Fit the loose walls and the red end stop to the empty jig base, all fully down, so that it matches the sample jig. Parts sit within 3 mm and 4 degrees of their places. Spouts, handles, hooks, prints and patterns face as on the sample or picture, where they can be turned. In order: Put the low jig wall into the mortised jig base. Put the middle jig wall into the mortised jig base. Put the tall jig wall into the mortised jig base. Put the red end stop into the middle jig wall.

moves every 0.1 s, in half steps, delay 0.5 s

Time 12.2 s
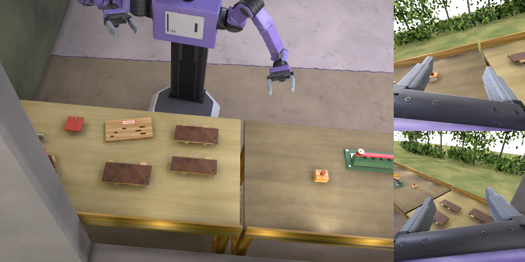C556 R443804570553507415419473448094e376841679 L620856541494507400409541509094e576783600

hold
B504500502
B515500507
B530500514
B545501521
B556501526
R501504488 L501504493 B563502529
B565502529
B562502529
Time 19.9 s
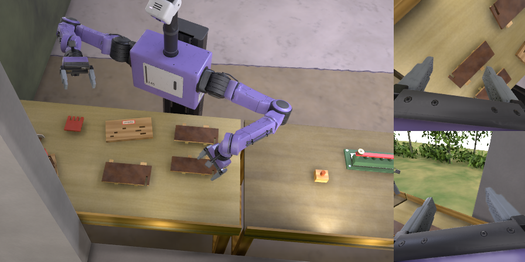C556 R406804494531507405409473469094e367841616 L533866443455589502450473582094e610845501

L514480498493500523500
L511486499496500515500
hold
hold
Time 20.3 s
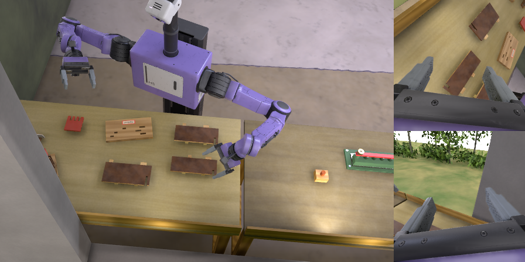C556 R406804494531507405409473469094e367841616 L535860443432574500461465585094e612855509

hold
R498506501504500500500 L493504503503502501500
R495512503509502500500 L483510510507504501500
R489528505521506501500 L465522521516512501500
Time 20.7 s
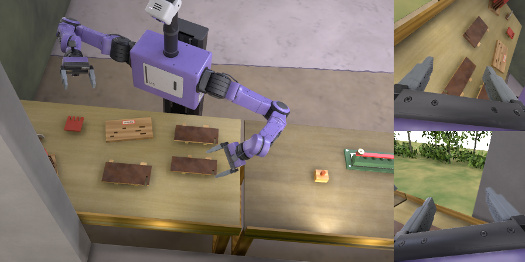C556 R406804494531507405409473469094e367841616 L538857443424565497465463586094e612859512

R483542506529508502500 L450536530525518502460
R479554508538510502500 L442554536534524502460
R477562507543510502500 L442566536538524502460
R476564509546510503500 L449574533538526502471
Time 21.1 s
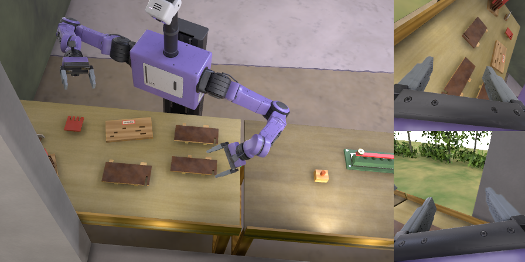C556 R406804494531509405409473468094e367841616 L536858444424565499466462586094e612859512

R474564510546512503500 L457580531538526502500
R475562512546512503500 L464586528537526503500
R475562512546512503500 L473588526538526502500
R476562514546510503500 L481590520538526502500
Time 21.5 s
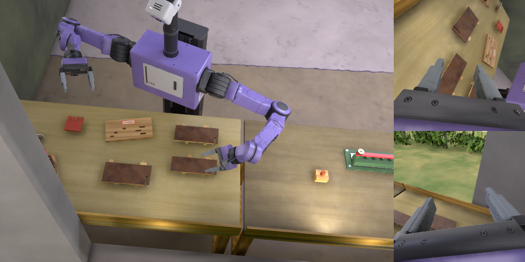C556 R403812495526527407408479468094e366841615 L527866449425563519477447582049e611854507

R476562514546510503500 L488592517538526502500
R476562514546510503500 L493590512536524501500
R476560514546512503500 L494582511532522503500
R478558515546512503500 L497562508525518502500
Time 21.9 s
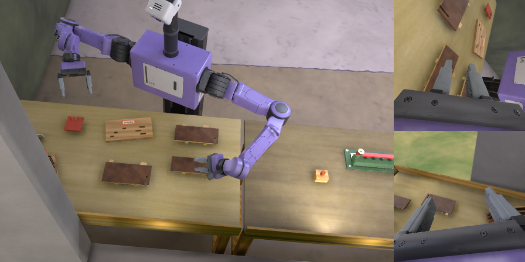C556 R398823497519551416406486470094e365839611 L521880454429555545490429570029e608842498

R481552516541510503500 L498542505516512501500
R484540512532508503500
R489526510521506501500 L501508502503502501500
R494514505
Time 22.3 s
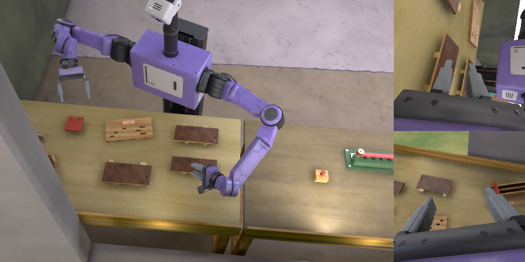C556 R394834499514572432404492472094e363836606 L519895457437542565500415553029e595832482

hold
hold
R500500500
hold
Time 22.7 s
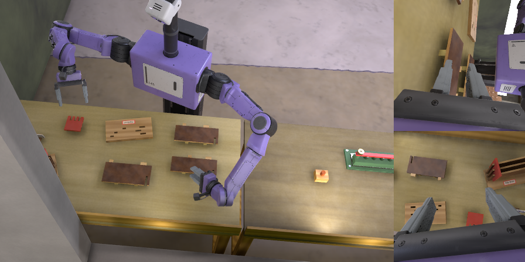C556 R391841501510584447403496476094e362834601 L519900457440536572503412547029e589833476

hold
L500504500
L500512500
L500524500
L501534502
L502536504499500498500
L502534508
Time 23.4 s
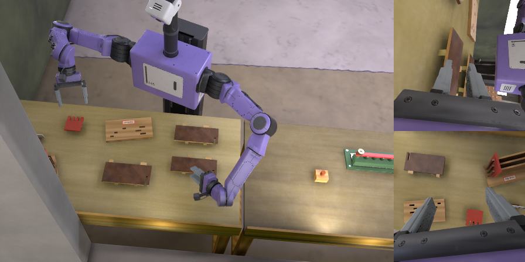C556 R391842502509585449403496477094e362834600 L519901457440536572503412547029e588833476

L502522514
L501514522
L501506526
L501504526
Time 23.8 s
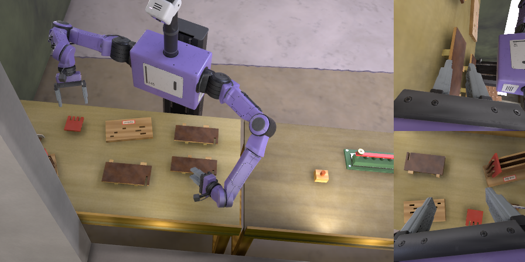C556 R391842502509585449403496477094e362834600 L519904457440536572503412547029e587834475

L501504522
L502504514
L502502508
hold
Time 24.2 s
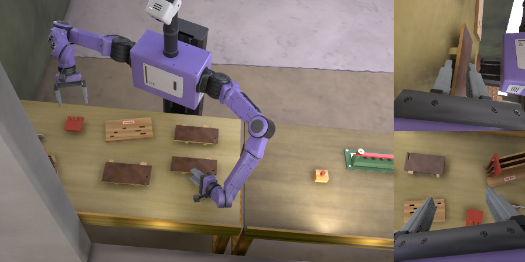C556 R391842502509585449403496477094e362834600 L519909460441536572503412547029e588836475

hold
hold
L500500500500500500471
hold
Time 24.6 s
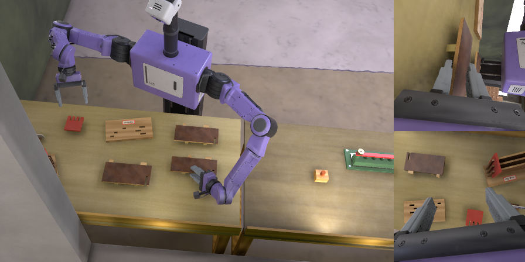C556 R391842502509585449403496477094e362834600 L519909463440536572503412547029e590836477

hold
hold
hold
hold
hold
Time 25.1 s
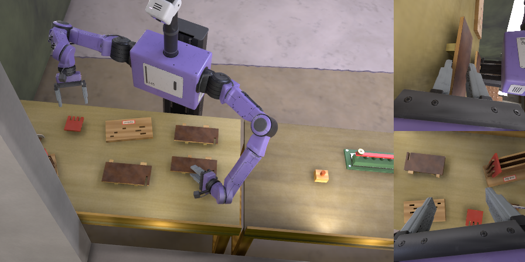C556 R391842502509585449403496477094e362834600 L519909464440536572503412547015e590836477

hold
hold
Le516516510
Le526530517
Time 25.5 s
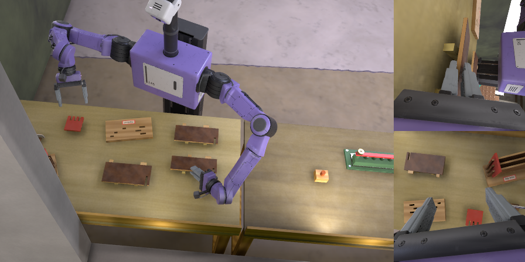C556 R391842502509585449403496477094e362834600 L519908464440534573503410544013e589836476

Le529536520
Re500500500 Le528536522
Le524530522
L502504499
L502490499
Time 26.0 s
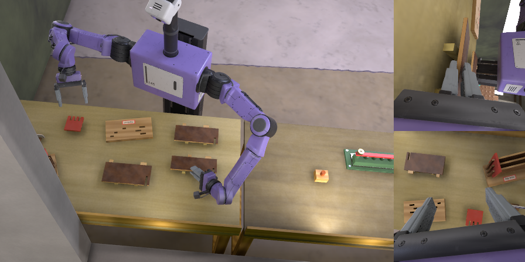C556 R391842502509585449403496477094e362834600 L519908464441534573503410544012e590838477

L494462501489498501500
L483434501487498501500
L457418507478496501500
L429414518471494500500
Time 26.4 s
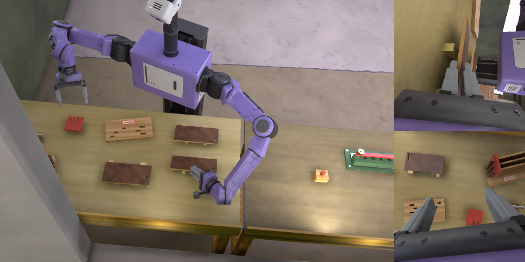C556 R391842502509585449403496477094e362834601 L519908464441534574503410543012e592842479

L405426533464494499500
L390440543460492499500
L382456549457492498500
L376468552455492499500
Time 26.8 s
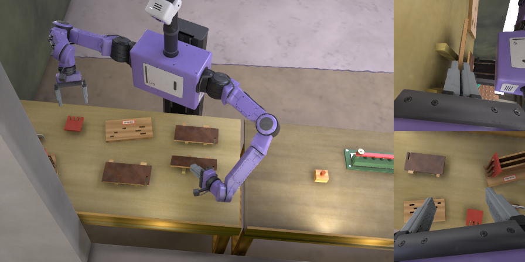C556 R391842502509585449403496477094e362834600 L519902464441535573503411545008e596842482

L376476556456492501500
L377482562456492501500
L378488566456492501500
L380492570455492499500
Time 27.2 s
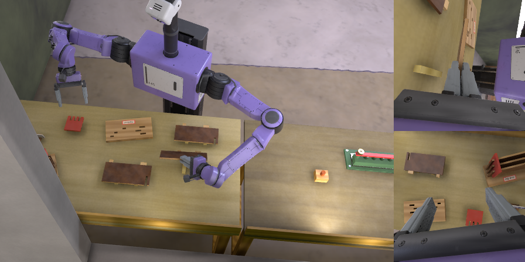C556 R391842502509585449403496477094e362834600 L502889470439551561500423564007e599838486

L380498570457492498500e396426443
L380500570458492500500e368404449
L382504573461492501500e340386465
L386506578461494501500e320378487
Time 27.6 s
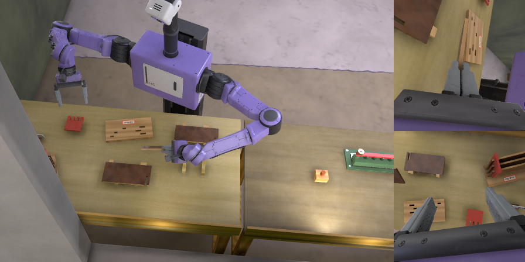C556 R391842502509585449403496477094e362834600 L481885479437565543496443582007e593832480

L400512589462494498500e314400503
L412516599462496498500
L434518608465494501500
L454518610470494503500
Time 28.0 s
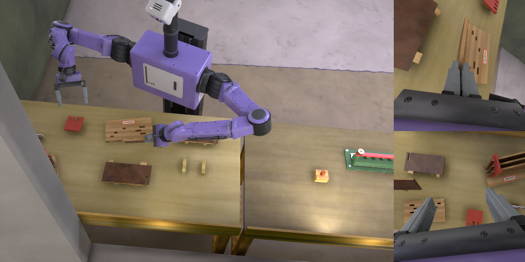C556 R391842502509585449403496477094e362834600 L461884490436574521491465593007e572817471

L476514595478496504500
L490510569486498502500
L498506538
hold
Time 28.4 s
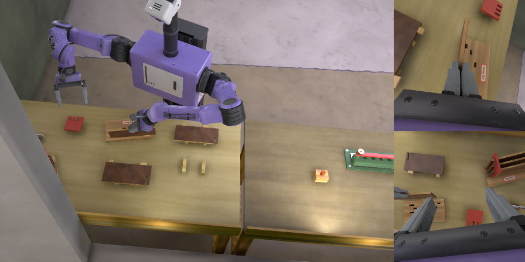C556 R391842502509585449403496477094e362834601 L444886505437578502488488598007e541803472

L502502504
hold
hold
hold
